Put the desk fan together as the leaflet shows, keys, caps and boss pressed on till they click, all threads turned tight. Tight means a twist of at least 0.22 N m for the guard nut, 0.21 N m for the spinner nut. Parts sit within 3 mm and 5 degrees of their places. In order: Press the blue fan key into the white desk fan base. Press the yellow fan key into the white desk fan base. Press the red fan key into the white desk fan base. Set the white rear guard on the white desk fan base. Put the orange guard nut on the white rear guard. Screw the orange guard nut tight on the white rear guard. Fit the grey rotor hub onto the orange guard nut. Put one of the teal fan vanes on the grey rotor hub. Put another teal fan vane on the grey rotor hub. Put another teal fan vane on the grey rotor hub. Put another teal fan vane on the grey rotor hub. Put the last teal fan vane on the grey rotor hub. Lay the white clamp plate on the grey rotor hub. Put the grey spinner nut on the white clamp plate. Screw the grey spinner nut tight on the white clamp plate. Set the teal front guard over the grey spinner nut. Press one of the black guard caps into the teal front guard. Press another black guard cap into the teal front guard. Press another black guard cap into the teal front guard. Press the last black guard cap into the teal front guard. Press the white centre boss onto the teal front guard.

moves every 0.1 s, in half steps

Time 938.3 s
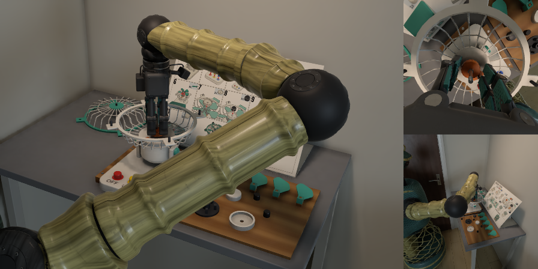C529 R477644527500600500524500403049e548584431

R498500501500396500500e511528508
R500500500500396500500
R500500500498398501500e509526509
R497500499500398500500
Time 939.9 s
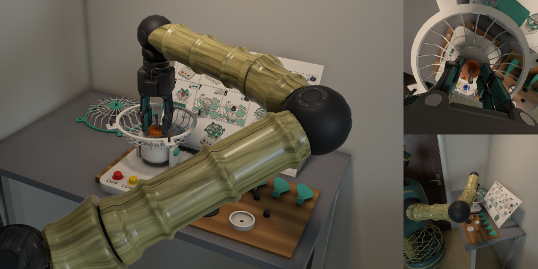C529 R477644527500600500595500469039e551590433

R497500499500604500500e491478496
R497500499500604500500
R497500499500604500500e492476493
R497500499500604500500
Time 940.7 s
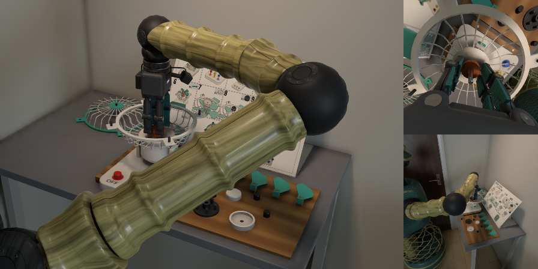C529 R477644527500600500469500405039e546579429

R498500501500604500500e485470492
R498500501500606500500
R498500501500608500500e481466494
R498500501500608500500
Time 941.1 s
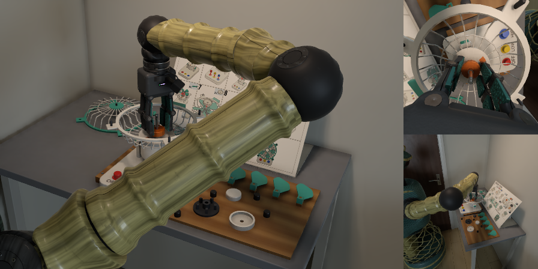C529 R477644527500600500410500456039e543572428

R500500500500608500500e478464493
R500500500499608498500
R500500500499608498500e472458495
R500500500499608498500
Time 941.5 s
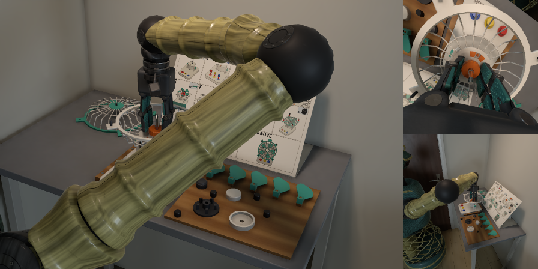C529 R477644527500600500407500536039e537563426

R500500500499608498500e463454495
R500500500499610498500
R500500500499612498500e454448495
R500500500499614498500
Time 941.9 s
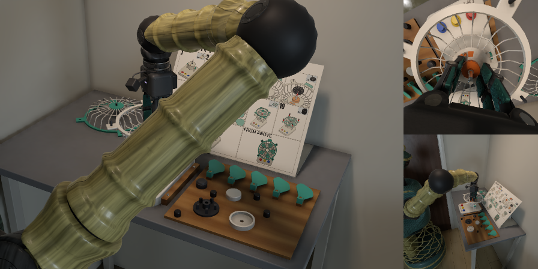C529 R477644527500600500464500593039e529553425

R500500500499614498500e442442497
R500500500499600498500
R502500499499556498500e466470500
hold
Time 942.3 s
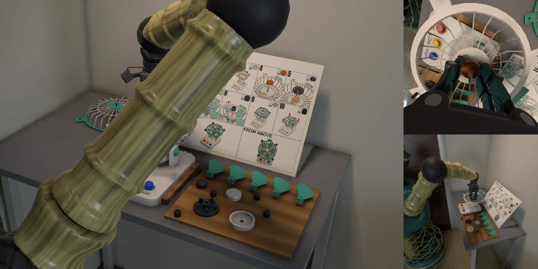C529 R477645527499600500528500596039e518543424

hold
R502500499499500498510
hold
hold
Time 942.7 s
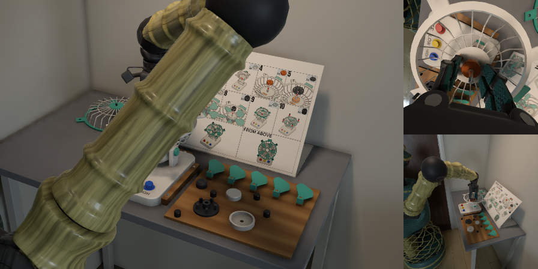C529 R477645527500600500531500595049e518543424

hold
R498498501500498500500
R498500501500464500500e523520501
R497500499500420500500e547544502
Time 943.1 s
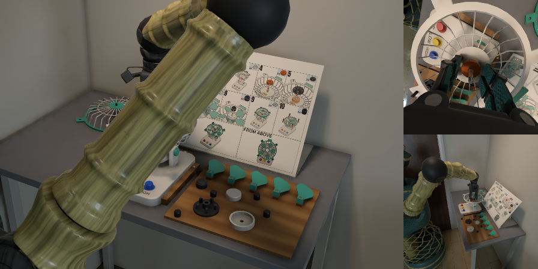C529 R477644527500600500520500598049e520544424

R500502500500394500500
R500500500500386500500e555558505
R498498501500388500500
R500500500498390501500e545552508
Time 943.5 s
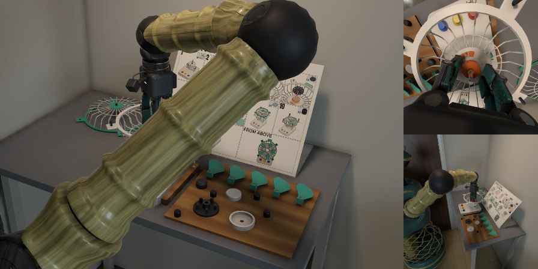C529 R477644527500600500451500587049e531556425

R498500501498392501500e541552510
R498502501500392500500
R498500501500392500500e531544506
R497498499500392500500
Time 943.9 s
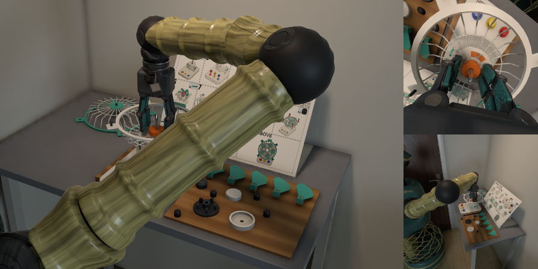C529 R477644527500600500401500512049e539566427

R500500500500392500500e527542508
R500502500500392500500
R498502501498392501500e521538509
R497500499500394500500
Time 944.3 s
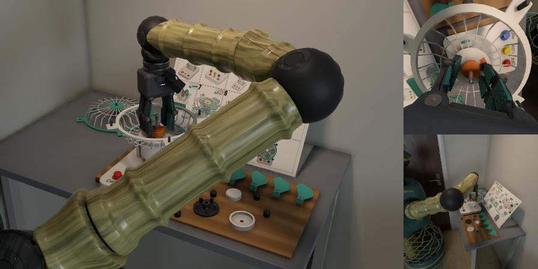C529 R477645527500600500423500436049e544575428

R499500498500396500500e517532507
R499500498500398500500
R499500503500398500500e514530509
R498500501500396500500
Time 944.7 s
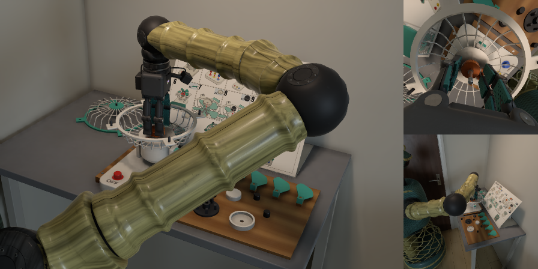C529 R477645527500600500491500400049e548581430

R498500501500396500500e513530507
R499500498500396500500
R500500500500396500500e509526509
R500500500500396500500
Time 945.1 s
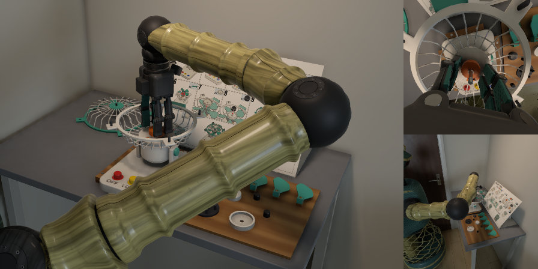C529 R477645527500600500557500418049e550587432

R498500501500398500500e507526510
R497500499500398500500
R499500498500396500500e506524511
R498498501500406500500
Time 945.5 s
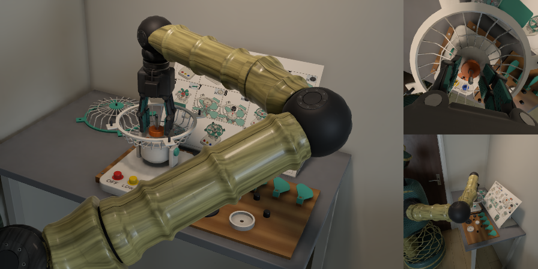C529 R477644527500600500600500492049e552592433

R498500501500444500500
R500500500500482500480
hold
hold
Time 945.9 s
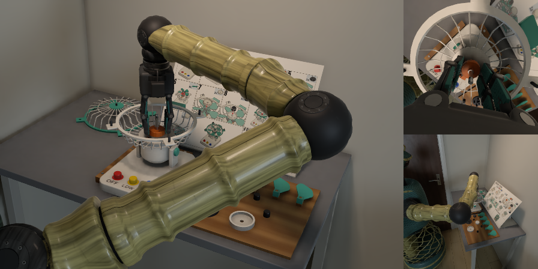C529 R477644527500600500599500516040e552594433

hold
R498500501499510498500
R498500501499548498500e496494502
R498500501500586500500
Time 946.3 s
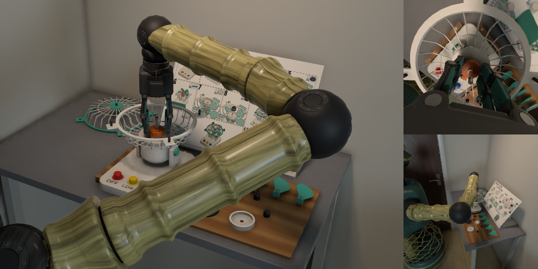C529 R477644527500600500600500509039e552593434

R497500499500602500500
R499500498500604500500e494478492
R499500498500602500500
R498502501500602500500e491478496
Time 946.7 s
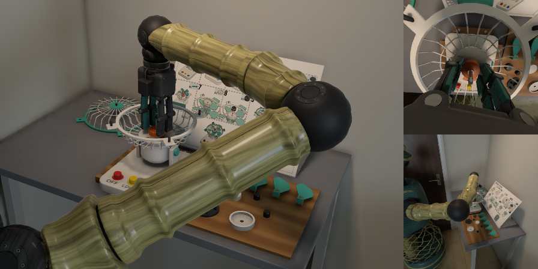C529 R477644527499600500578500438039e550588432

R498502501499604498500
R498502501500604500500e490476494
R500502500500604500500
R500502500499604498500e488474495
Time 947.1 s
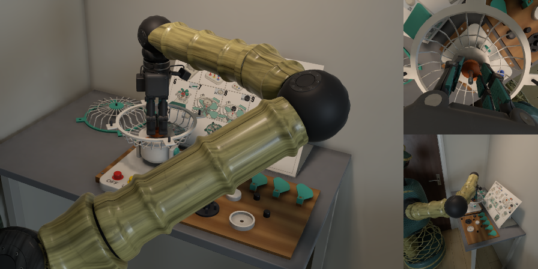C529 R477644527499600500512500401039e548582430

R500502500499604498500
R498502501500602500500e486470494
R500502500500602500500
R500502500500604500500e483470493
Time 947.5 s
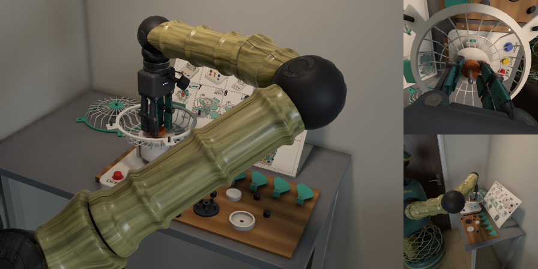C529 R477645527499600500431500428039e545576428

R500502500499604498500
R500502500499606498500e479466495
R500502500499608498500
R503506501500608500500e477464494
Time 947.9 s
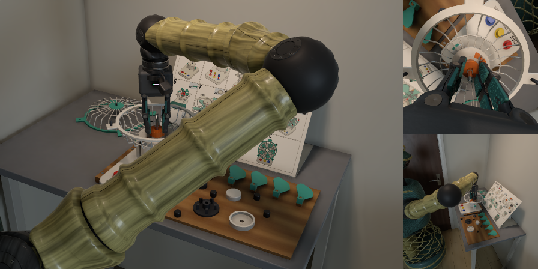C529 R477644527500600500400500500029e540568427

R501506502500578500500
R501506502500534500500
hold
hold
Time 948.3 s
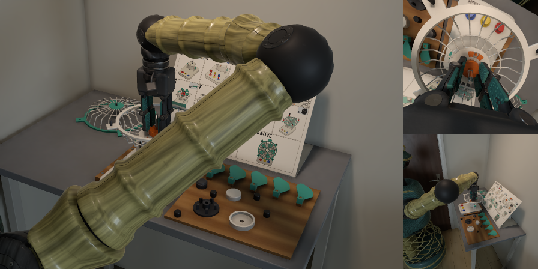C529 R477644527500600500406500535029e538564426

R500500500500500500500
hold
hold
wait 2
R498500501500500500520
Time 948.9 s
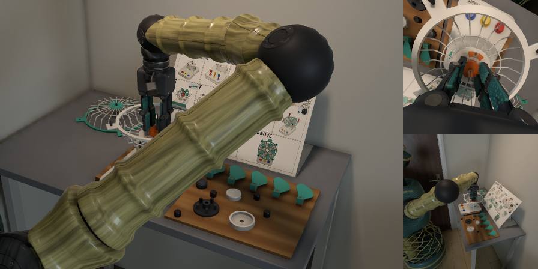C529 R477644527500600500406500535029e538564426

hold
hold
R500500500
hold
R501502502
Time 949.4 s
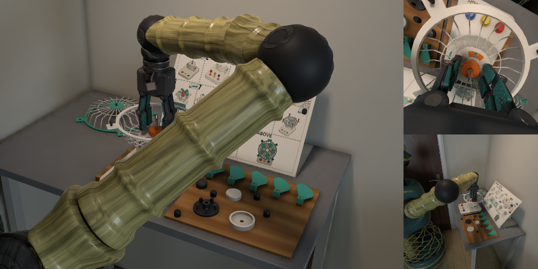C529 R477644527499600500406499535049e538564426

R501504502499494498500
R501504502499458498500
R498502501500418500500e522534507
R500502500500398500500
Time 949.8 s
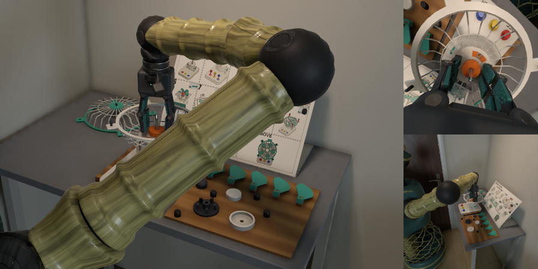C529 R477645527500600500400500504049e540568427

R500502500500392500500e526542506
R497500499500392500500
R497502499498392501500e521536509
R498500501498392501500
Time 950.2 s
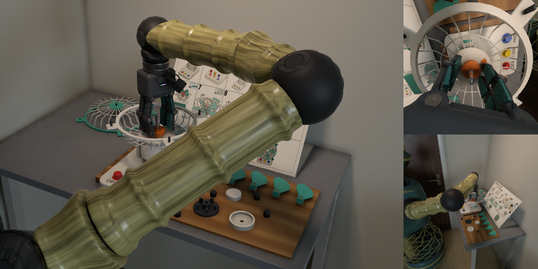C529 R477645527500600500429500430049e545576429

R500502500500394500500e517534507
R498502501500396500500
R500502500500396500500e515532508
R498500501500396500500
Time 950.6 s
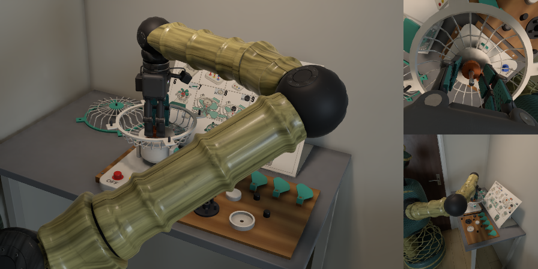C529 R477645527500600500500500400049e548583431

R499502498500398500500e512528505
R497500499500398500500
R498502501498398501500e511528508
R500500500498426501500
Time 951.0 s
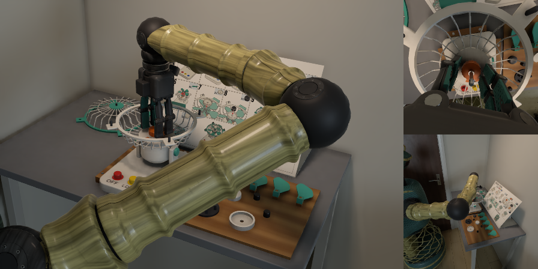C529 R477645527500600500563500423049e550588432

R500500500500468500480
hold
R498500501500500500500
R498500501
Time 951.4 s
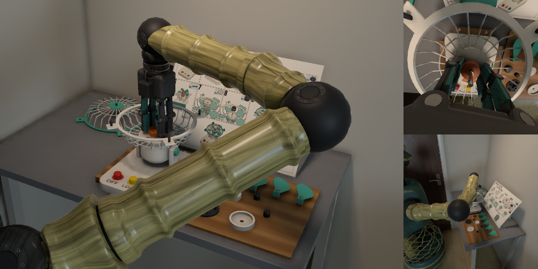C529 R477646527500600500580500440039e550589433

hold
hold
R498500501500542500500
R498500501500586500500e493482495
R498500501500602500500
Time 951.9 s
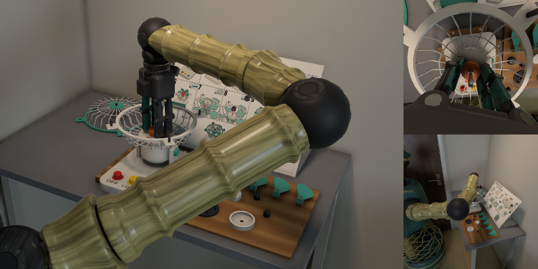C529 R477646527500600500558500418039e550587432

R498500501500604500500e492476493
R498500501502604499500
R498500501502606499500e487472493
R498500501500608500500
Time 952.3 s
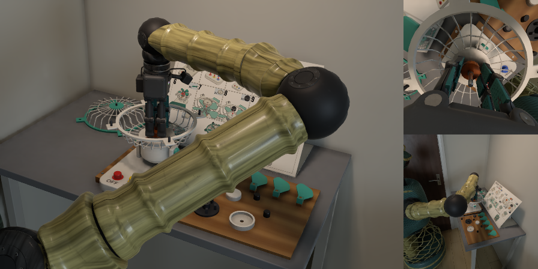C529 R477646527500600500483500401039e547581430

R496500502500608500500e486472494
R497500504501608497500
R499500503502608499500e483468493
R499500503502608499500
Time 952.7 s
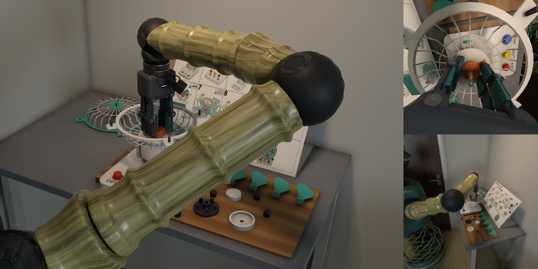C529 R477646527500600500423500436038e544575429

R499500503502608499500e478464493
R499500503502608499500
R500500504501608497500e475460495
R500500504499608498500
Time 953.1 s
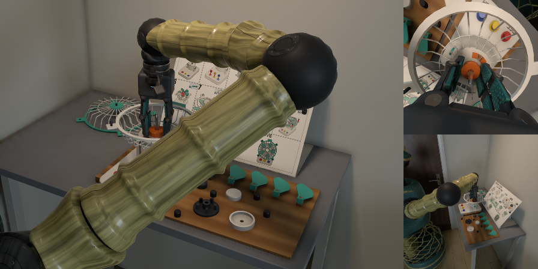C529 R477646527500600500402500522038e539567427

R500500504499608498500e468454495
R502500504501610497500
R502500504501596497500e465456494
R502500504501552497500
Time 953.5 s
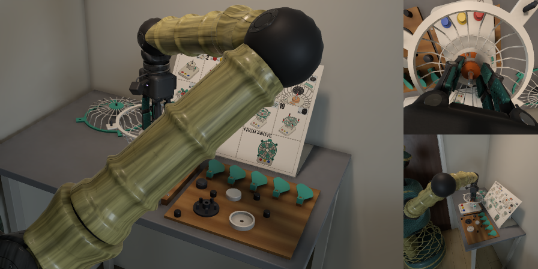C529 R477646527499600500440500580038e532557426

R502500504501516497500
hold
hold
R502498504500500500511
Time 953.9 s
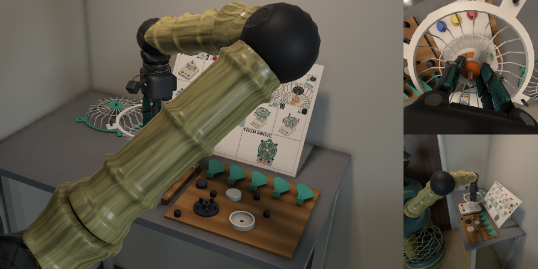C529 R477646527500600500452500588038e531556425

hold
R501500502
hold
R499500498499482498500
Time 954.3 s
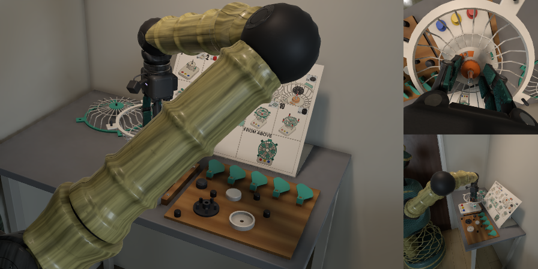C529 R477646527499600500452500588049e531556426

R500500500499438498500e522526504
R498500501500404500500
R500500500500394500500e537548505
R498498501500392500500
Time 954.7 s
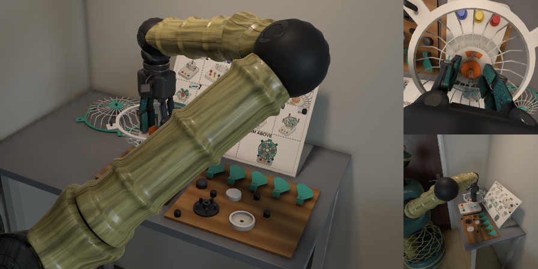C529 R477646527500600500410500544049e537564427

R498500501500392500500e529544507
R497502499498394501500
R499502498498394501500e524540507
R500498500500394500500
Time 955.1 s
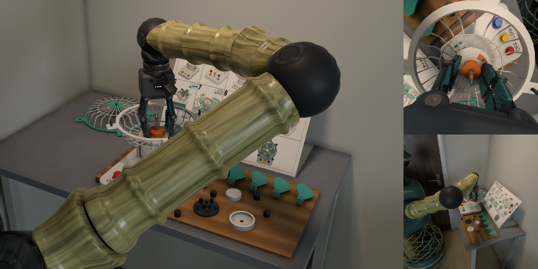C529 R477646527500600500406500465049e543573429

R500500500500392500500e520536508
R498500501500394500500
R498500501500394500500e517534507
R497500499500392500500
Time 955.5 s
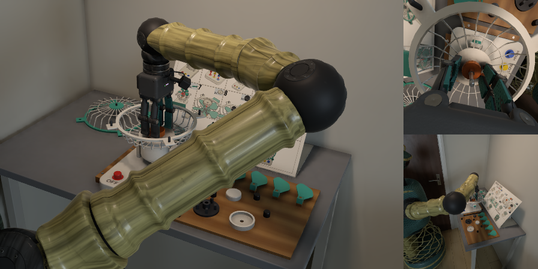C529 R477646528500600500461500408049e547580430

R499500498498394501500e514530506
R500500500498396501500
R498500501500398500500e511528508
R498500501500398500500
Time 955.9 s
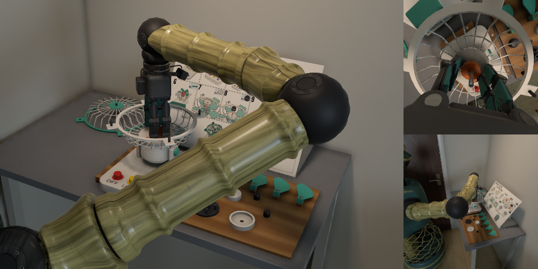C529 R477646527500600500538500408049e549586432

R500500500500398500500e510526506
R500500500500424500500
R500500500500466500480
R497500499
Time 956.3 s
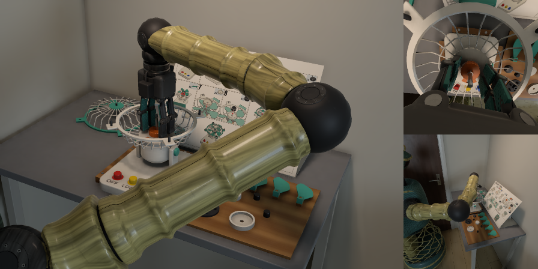C529 R478646527500600500580500440046e550590433

hold
hold
hold
R497500499500528500500
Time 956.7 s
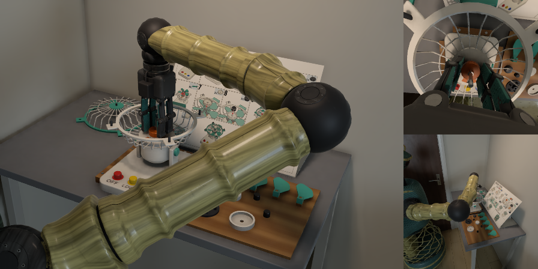C529 R477646527500600500580500440039e550589433

R497500499500570500500e495486496
R497500499500594500500
R497500499500602500500e492478493
R497500499500604500500
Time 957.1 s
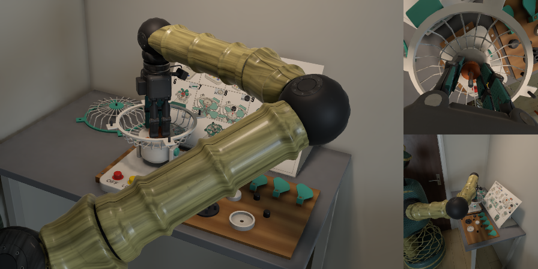C529 R478646527500600500521500402039e549585431

R496500502500606500500e490474494
R496500502500608500500
R496500502502608499500e487470493
R496500502502608499500
